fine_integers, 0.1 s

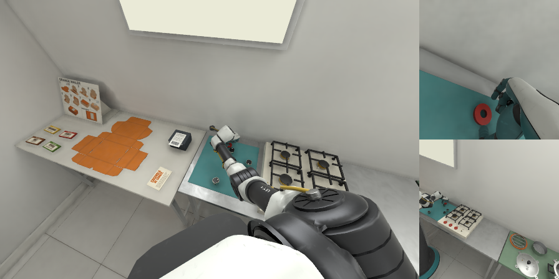R 549 -420 28, 0 0 -100, 51 -86 0, 35, tips 15 13 111, 15 81 112, 6 43 74, -10 40 66, -22 39 59. Base. Head -26 49. Camera 62 -38 760, 59 -28 -75, -44 -90 0
54875,-42023,2802,30293,8214,-16,3460,1540,1262,11081,1509,8120,11196,622,4324,7408,-970,4016,6595,-2152,3890,5936,0,0,0,-4506,8511

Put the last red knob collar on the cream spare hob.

54838,-41935,1397,30288,8207,9,3507,1493,1248,11066,1461,8199,11170,624,4324,7418,-972,4020,6568,-2155,3896,5930,11,10,1,-4500,8510
